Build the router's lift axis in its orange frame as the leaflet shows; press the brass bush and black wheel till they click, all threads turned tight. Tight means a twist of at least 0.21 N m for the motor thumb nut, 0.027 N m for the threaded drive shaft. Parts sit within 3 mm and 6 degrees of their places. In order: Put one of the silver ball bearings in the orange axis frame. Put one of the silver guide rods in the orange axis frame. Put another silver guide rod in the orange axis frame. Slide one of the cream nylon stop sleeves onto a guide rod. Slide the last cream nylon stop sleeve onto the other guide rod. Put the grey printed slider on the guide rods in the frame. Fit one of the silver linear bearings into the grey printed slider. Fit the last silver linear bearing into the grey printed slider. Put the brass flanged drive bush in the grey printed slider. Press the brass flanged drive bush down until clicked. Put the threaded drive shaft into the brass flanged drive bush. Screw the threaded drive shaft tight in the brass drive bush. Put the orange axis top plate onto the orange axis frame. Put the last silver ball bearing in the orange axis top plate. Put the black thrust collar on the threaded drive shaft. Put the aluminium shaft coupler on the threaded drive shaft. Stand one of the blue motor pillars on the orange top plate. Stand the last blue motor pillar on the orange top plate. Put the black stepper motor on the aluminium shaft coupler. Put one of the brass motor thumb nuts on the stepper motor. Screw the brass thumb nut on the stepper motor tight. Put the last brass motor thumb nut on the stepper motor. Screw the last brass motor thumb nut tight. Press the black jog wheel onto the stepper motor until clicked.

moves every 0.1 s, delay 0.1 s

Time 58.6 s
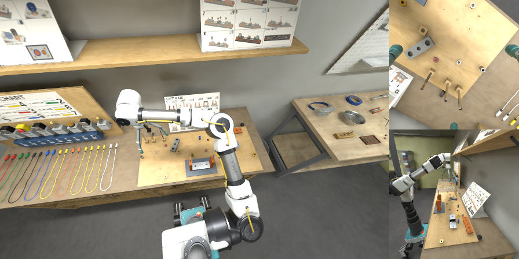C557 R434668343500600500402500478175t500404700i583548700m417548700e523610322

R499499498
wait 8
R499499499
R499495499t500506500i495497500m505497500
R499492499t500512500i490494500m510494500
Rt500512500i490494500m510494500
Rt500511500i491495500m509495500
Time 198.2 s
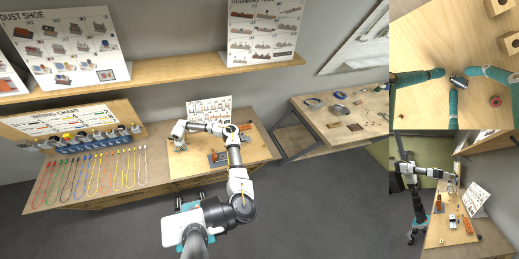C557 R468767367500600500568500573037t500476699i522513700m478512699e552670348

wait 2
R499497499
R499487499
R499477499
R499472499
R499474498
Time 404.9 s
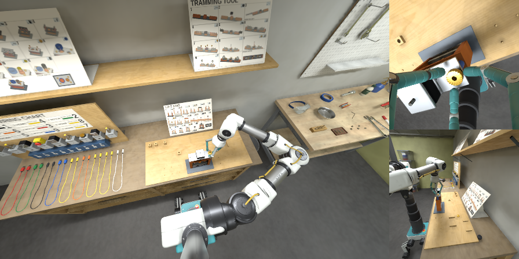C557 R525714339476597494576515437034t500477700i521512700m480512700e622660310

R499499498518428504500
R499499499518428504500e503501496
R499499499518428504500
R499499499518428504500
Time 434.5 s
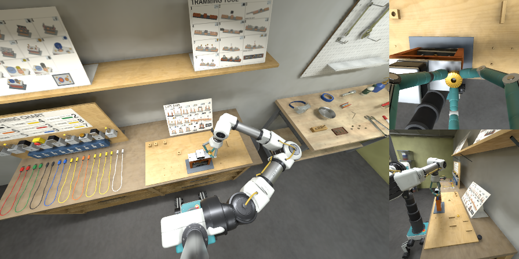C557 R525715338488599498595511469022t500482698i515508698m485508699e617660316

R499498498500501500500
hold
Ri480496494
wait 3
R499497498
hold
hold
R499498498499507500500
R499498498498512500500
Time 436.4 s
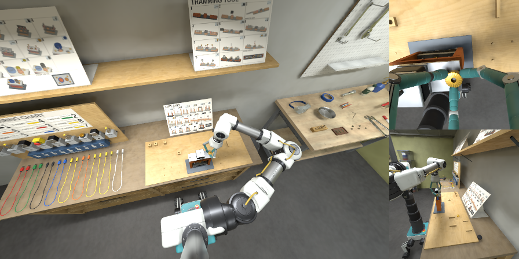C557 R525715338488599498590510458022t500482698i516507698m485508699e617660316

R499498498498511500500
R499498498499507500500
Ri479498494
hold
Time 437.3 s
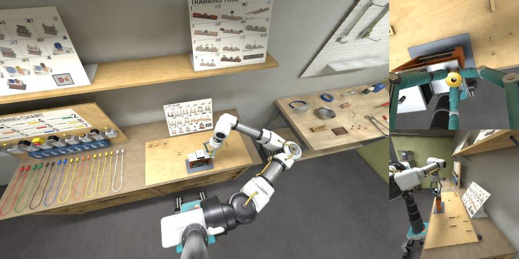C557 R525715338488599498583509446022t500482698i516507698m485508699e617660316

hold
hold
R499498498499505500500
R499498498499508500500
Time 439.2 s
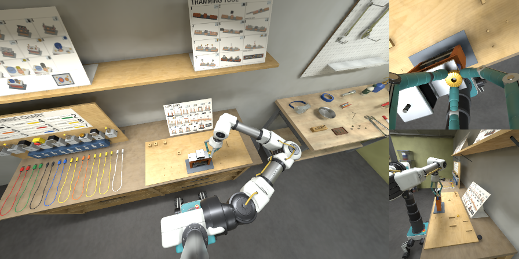C557 R525715338488599497572507431022t500482698i516507699m485509699e617660317

Rt500498500i501501500m499500500
Ri501502499m498500499
Rt500498500i501502500m498501500
Rt500494500i505504500m494503500
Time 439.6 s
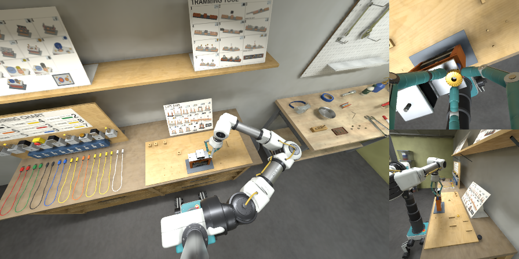C557 R525714338488599497572507431028t500479699i519509699m483510699e617660317

Rm494503500
Ri503503500
Rm498501500
R500493500
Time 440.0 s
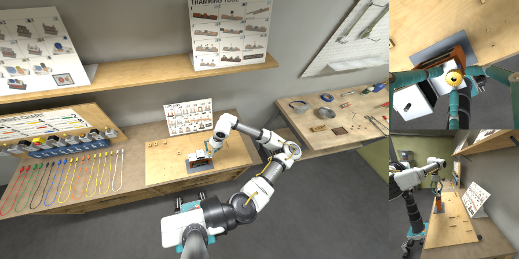C557 R525714338488599497572507431040t500474699i523513699m477513699e617660317

R500481501t500499500
R502474510501494499500
R505475523501484498500
R510489539501472497500
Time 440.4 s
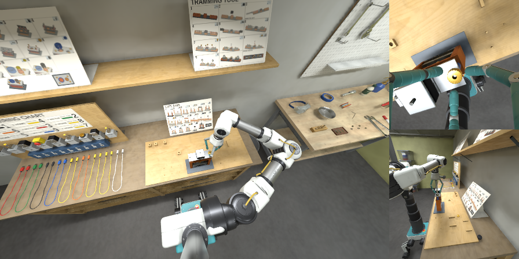C557 R526709340488599498574507433041t500473699i523513699m477513699e616659317

R514511553501462497500
R517529561502455497500
R519540564503452496500
R519544566504451497500
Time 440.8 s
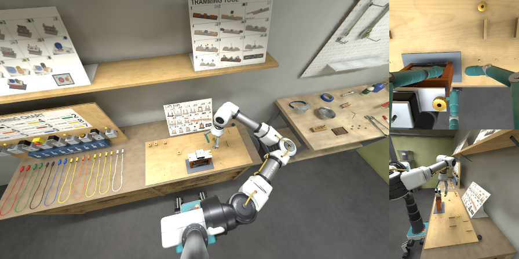C557 R531713358493600494596505471041t500473699i523513699m477513699e612660321

R519546566505451497500e486511512
R519548563506452498500e488511510
R517550556506452499500
R514552544505461499500
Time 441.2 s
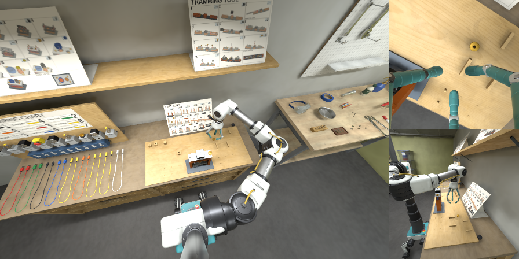C557 R538729380499600496596502526041t500473699i523513699m477513699e607664326

R509553531504476499500
R506548519
R502537509
R501524503
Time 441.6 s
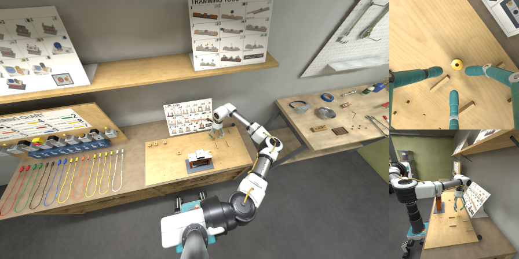C557 R541746391500600499586501552041t500473699i523513699m477513699e603670328

hold
hold
hold
hold
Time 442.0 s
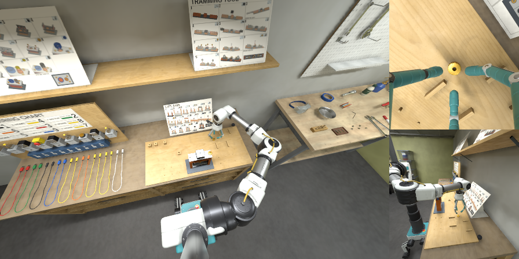C557 R541750392500600500585500552041t500473699i523513699m477513699e603672328

R499508499
R499517499
R499526499
R499529499
R499526498
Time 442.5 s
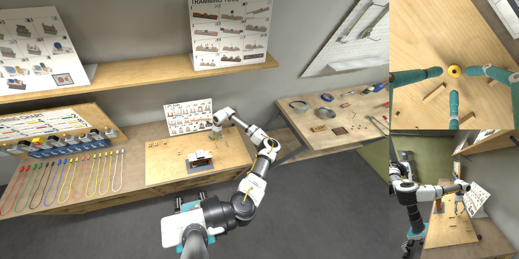C557 R541755392500600500585500552041t500473699i523513699m477513699e603674328

R499520498
R499511499
hold
hold
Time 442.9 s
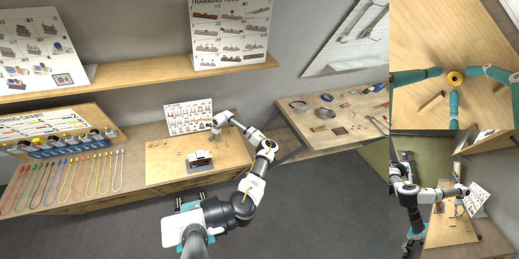C557 R541763391500600500585500552041t500473699i523513699m477513699e602677328

hold
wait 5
Rt500504500i496498500m504498500
Rt500510500i491495500m509495500
Rt500510500
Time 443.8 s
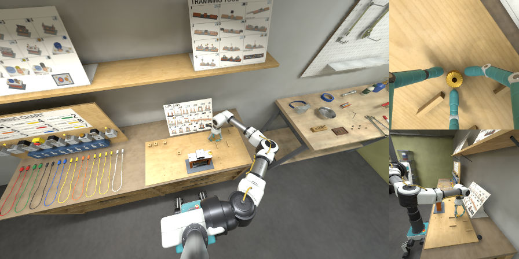C557 R541764392500600500585500552036t500475699i521512699m479512699e602677328

Rt500503500i496497499m505497499
Rt500506498i489494496m511494496
Rt500513495i482490492m518489492
R499493499t500514495i481490493m519490493
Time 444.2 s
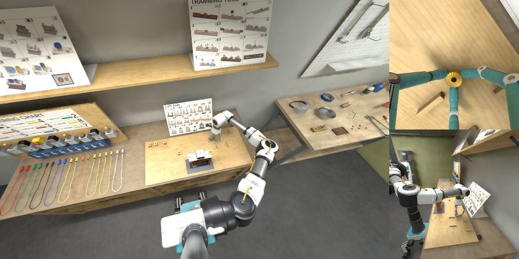C557 R541764392500600500585500552023t500482699i516509699m485508699e602677327

R499482499
R496467496500499500500i482489493
R492453491500497500500
R486445484500488500500m518490493
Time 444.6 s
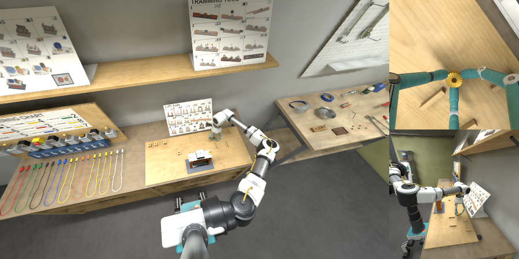C557 R541757391500600500585500552022t500483698i515509698m485509699e602676327

R479443477500475500500
R472445469500463500500
R466448462500455500500e498481504
R462451458499453500500e495482506
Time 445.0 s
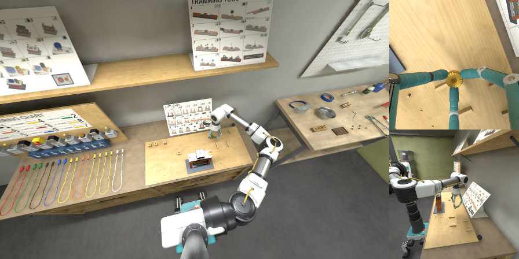C557 R534739384500600501566500575022t500483698i515509698m485508699e604669328

R461453456499452500500e492482508
R460453455499452500500
R460453455499452500500
R460453455499452500500
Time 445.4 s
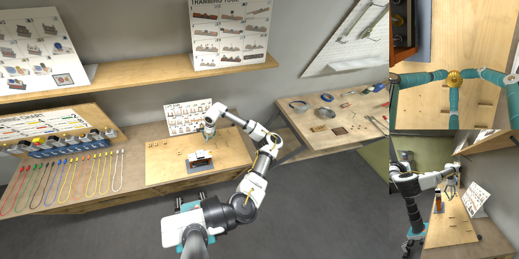C557 R521724369499600500516500599022t500483698i515509698m485508699e601663330

R460453455499453500500
R460453456500453500500e476475515
R460453455500452500500
R461457456500452499500e472463513
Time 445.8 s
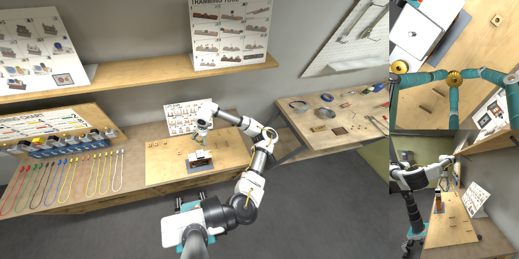C557 R508708355499600500461499592022t500483698i515509698m485508699e593657336

R463464459499452500500e473463510
R467477463499456500500
R471492467499461500500
R477510473500470500500
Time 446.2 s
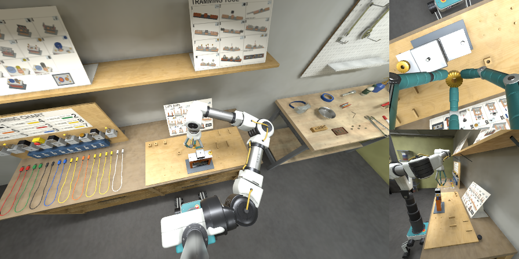C557 R496697342500600500419500559022t500483698i515509698m485508699e583645341

R483527480
R489535487
R494531492499498500500
R497521496
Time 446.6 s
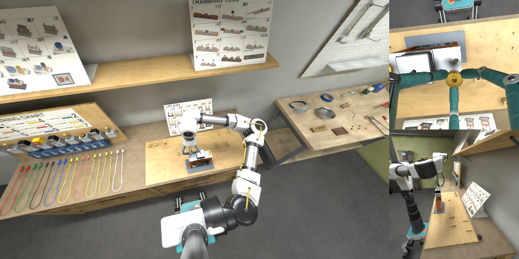C557 R491706335500600500409500541022t500483698i515509698m485508699e578648343

hold
R499504498
Rt500512496i483488493m519490492
hold
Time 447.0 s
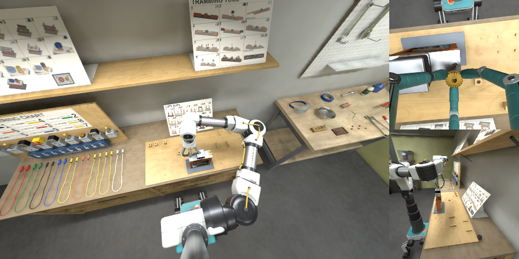C557 R491710335500600499409500541022t500483698i515509698m485508699e577651344

hold
R500500494501500500500
R500502489i482490493m517490493
R500502487
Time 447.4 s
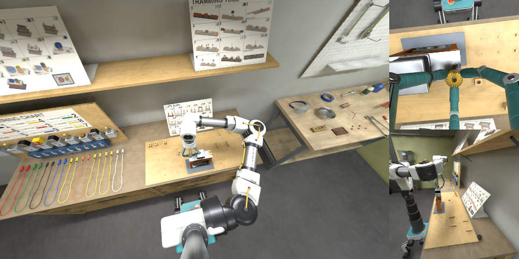C557 R491710334500600500409500541022t500482698i516508698m486509698e577651343

R499502489501500500500
R499503493
R499505496
R499506498
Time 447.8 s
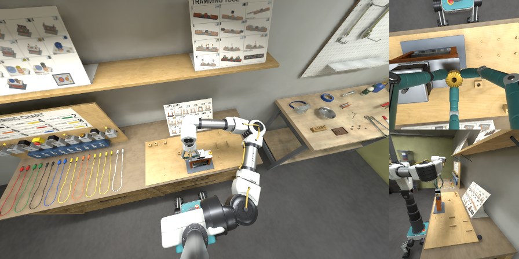C557 R491711331500600501409500541022t500482698i516508698m486508698e577652344

R499506499
R499504499
hold
hold
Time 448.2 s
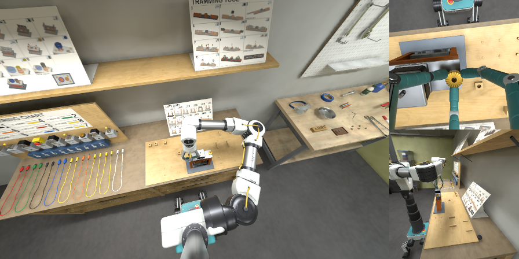C557 R491714331500600501409500541022t500483698i516508698m486508698e577653344

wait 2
R497499498502523493500t500511497i483491494m516490494
R495499497505547486500t500510497i484492495m514491495e466472508
R493499497510564483500t500509497i485492495m513491495e456461509
R493499497514569484500t500508497i486493495m513491495e455449503
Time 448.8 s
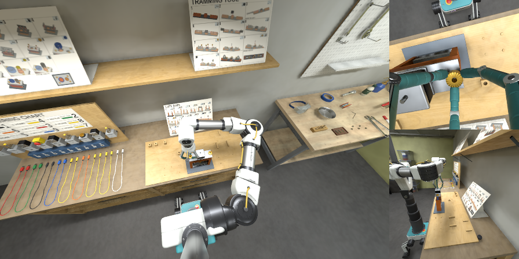C557 R490713331506600501420504559022t500483698i516509698m486509698e572650345

R496499497516571490500t500508498i487494496m512492495e470458499
R498499498516571496500i490494497e486471497
R500499498517571501500m514493495
R500499498517570503500i491493498
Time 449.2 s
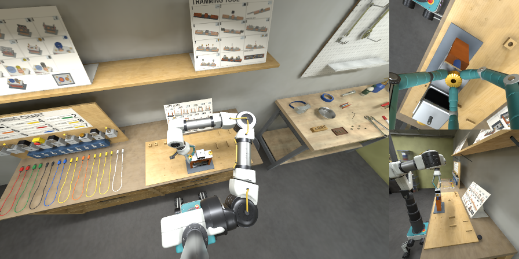C557 R491714331523597505488498599023t500482698i514509698m484508699e561636346

R500499498517570503500t500507498i490493497e501487496
R499499499517570503500m512491495
R499499499518570503500i488494496
R499499499518570503500
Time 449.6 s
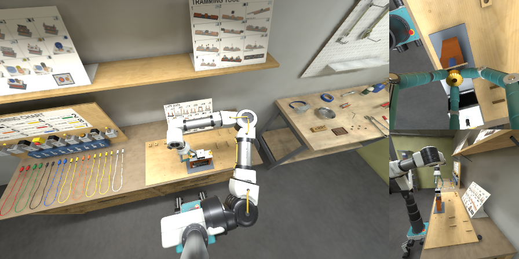C557 R491714331523597504564481575023t500482698i516508698m485509699e560632345

R499499499518570503500e500487496
R499499499517571503500
R499499499517571503500
R499499499517571503500e499486495
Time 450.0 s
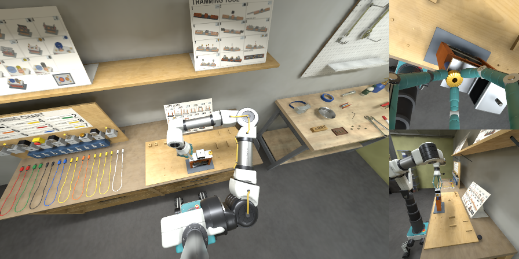C557 R491714331523597505597477501023t500482698i516509699m485509699e560627344

R500500499518570503500
R500499499518570503500e500490496
R500500499518570503500
R500500499517570503500i486495495m509492496
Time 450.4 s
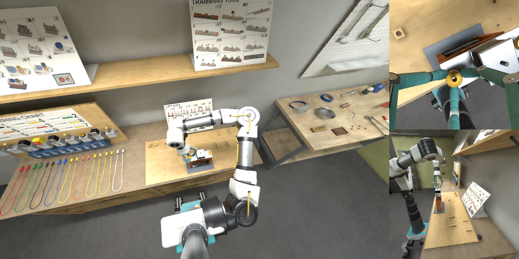C557 R491714331523597505566488426023t500482698i517508699m486509698e559623342

R500500499517570503500
R500500499517571503500e498483493
R500499499517571503500
R499499499517571503500i488496496
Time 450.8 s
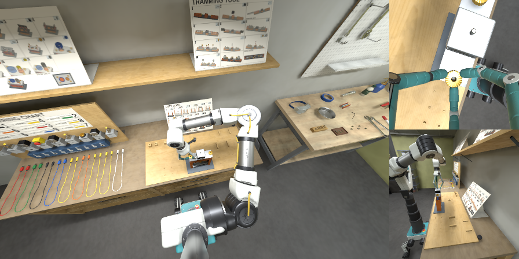C557 R491714331523597505491507401023t500481698i516508698m485508697e559619341

R500500499517570503500e495481491
R500500499517566502500e492475488
R500500499512548501500t500507498i491496498m509494498
Rt500508498i490495497m510492497
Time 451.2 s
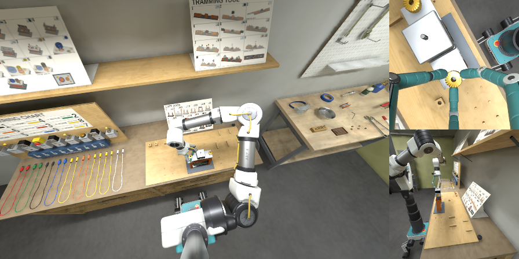C557 R491714331523597505422522441023t500481698i515508698m485508698e557612337

hold
Rm511492496
hold
hold
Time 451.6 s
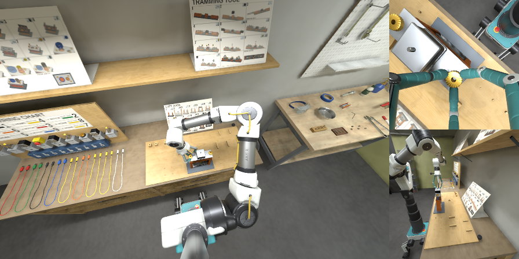C557 R491714331524597505411524461022t500482698i515508698m484508698e556609336

R500500499500497500500t500504499i495498499m506496499
R500499499498492500500t500501500i500500501m500500501
R500497499494475499500t500499500i501500500m499500500
R500496499489456498500t500498500i501500500m499500500
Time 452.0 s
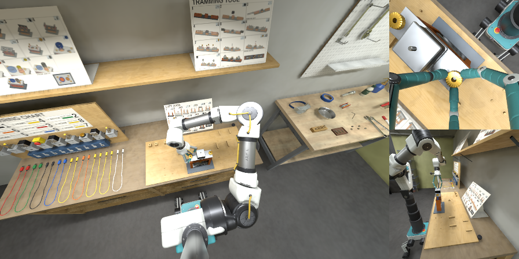C557 R491713331524597505413523457025t500482699i516509699m483509699e556609336

R499496499486441497500t500497500i501500499m499501499
R499497498484434497500t500498500e506517508
R499498498483431496500
R499499498483429496500i501500500
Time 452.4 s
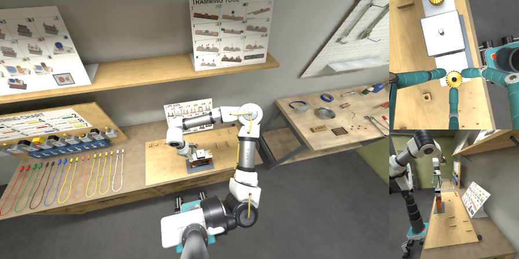C557 R491713331524597505460514410028t500479699i517510698m482510698e558614338

R499500498483429496500
R499499499483428497500i501501500e506518507
R499499499483429497500t500499501i502501501m499501501
R499499499483429497500t500498501i502502501
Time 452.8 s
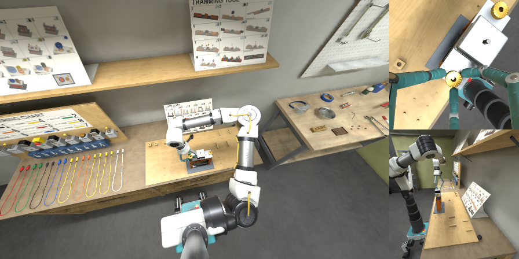C557 R491713331524597505540495409029t500479699i518510698m482510698e559620341

R499499498483429496500m498501501
R499499499483428496500t500499500e504516505
R499499498482428496500t500499500i501501500
R499499499482429497500
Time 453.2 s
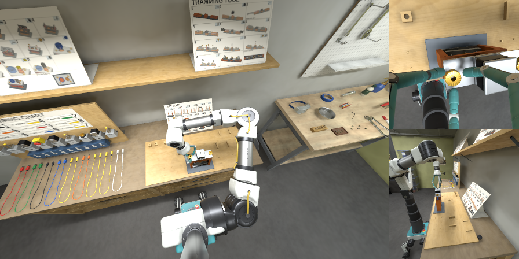C557 R491713331524597505593479470033t500477699i519512699m480511699e559626343

R499499498482429497500e505515504
R499499499483429497500
R499499499483428497500
R499499499483428496500e503512503
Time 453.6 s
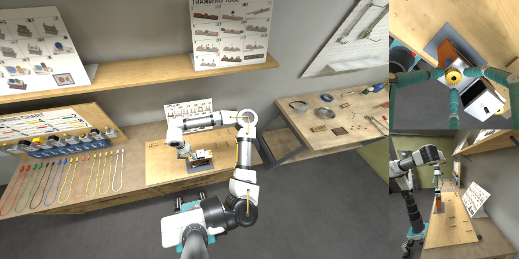C557 R491713331523597505582478552034t500476699i520512699m480511699e560631344

R499500498483429496500
R499499499483429496500
R499499498483429497500e503511502
R499499499483429496500
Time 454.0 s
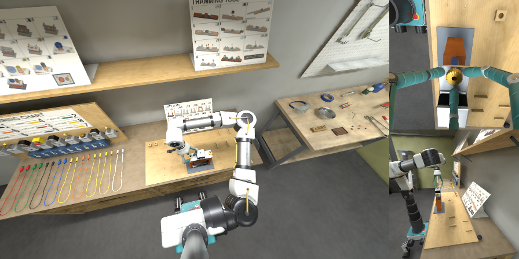C557 R491712331524597505515491598034t500476699i520512699m480511699e560635346

R499499499483429496500
R499500498482428496500e501502500
R499502498482428496500e503497499
R499503499483432497500
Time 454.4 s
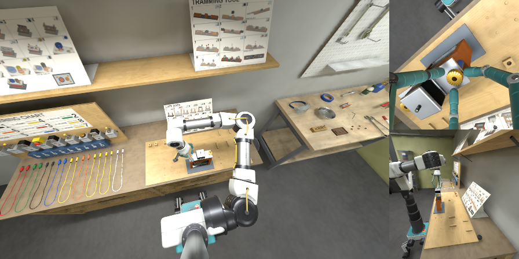C557 R491713331524597505437511577034t500476699i520512699m480511699e560638346

R499503498488452498500
R499502499494474499500
hold
hold
